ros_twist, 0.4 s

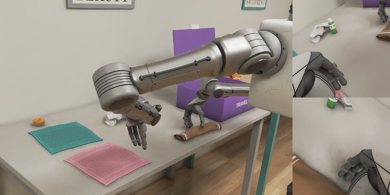R 530 -193 36, -32 6 -94, 95 0 -32, 65, tips 12 10 134, 25 92 135, 7 92 135, -11 93 132. L 487 218 72, -21 -19 -96, -87 48 10, 32, tips 15 -26 134, 25 -75 135, 7 -75 135, -11 -75 131. Base. Camera -357 1099 667, 66 -69 -31, -71 -71 7

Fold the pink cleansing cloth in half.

right_twist: {linear: {x: 0.016, y: 0.004, z: 0.067}, angular: {x: -0.01, y: -0.18, z: 0.00}}
right_gripper: {position: 0.074}
right_thumb: {thumb_x: 0.000, thumb_y: -0.004, thumb_z: 0.002}
right_index: {index_x: 0.000, index_y: 0.000, index_z: 0.000}
right_middle: {middle_x: 0.000, middle_y: 0.000, middle_z: 0.000}
right_ring: {ring_x: 0.000, ring_y: 0.000, ring_z: 0.000}
left_twist: {linear: {x: 0.000, y: 0.000, z: 0.000}, angular: {x: 0.00, y: 0.00, z: 0.00}}
left_gripper: {position: 0.033}
left_thumb: {thumb_x: 0.000, thumb_y: 0.000, thumb_z: 0.000}
left_index: {index_x: 0.000, index_y: 0.000, index_z: 0.000}
left_middle: {middle_x: 0.000, middle_y: 0.000, middle_z: 0.000}
left_ring: {ring_x: 0.000, ring_y: 0.000, ring_z: 0.000}
cmd_vel: {linear: {x: 0.000, y: 0.000}, angular: {z: 0.000}}
